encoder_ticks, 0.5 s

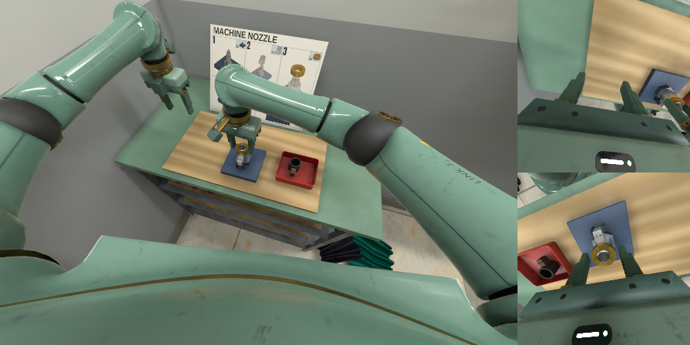R joints 77 -8 -79 68 105 -116 -52, 463 96 110, 0 0 -100, 27 96 0, 52. L joints 75 43 -59 80 115 -126 65, 558 310 164, 0 0 -100, -19 -98 0, 64. Torso joints 328. Base. Camera 135 8 547, 48 5 -87, 11 -99 0
2927,1960,1144,2824,3247,729,1453,52,2898,2532,1371,2959,3360,618,2784,64,328,0,0,2048

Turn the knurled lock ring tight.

2887,1949,1202,2818,3218,669,766,52,2898,2532,1371,2958,3360,618,2784,64,328,0,0,2048
